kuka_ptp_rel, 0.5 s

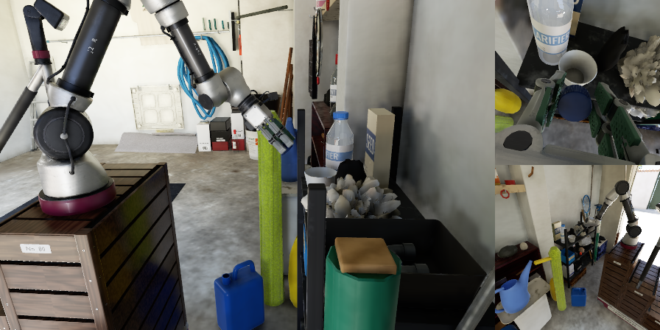R joints -32 23 133 -114 27 -34, 795 169 946, 68 -7 -73, -9 -100 1, 44. Camera 811 -834 1208, -13 94 -31, 99 12 -5

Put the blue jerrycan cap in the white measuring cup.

PTP_REL {A1 1.62, A2 2.17, A3 -3.11, A4 -0.28, A5 -1.01, A6 -1.31}
GRIP(37.9)
